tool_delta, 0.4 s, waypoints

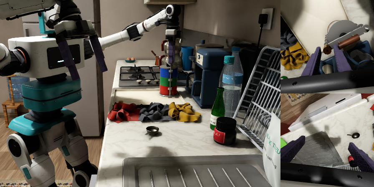R -162 176 820, 32 93 -19, 50 0 87, 128. L 169 231 1377, 0 100 0, 29 0 96, 36. Base. Camera 446, 0 29 96, 100 0 0

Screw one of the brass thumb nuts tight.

L500500500500500500496 B500500500
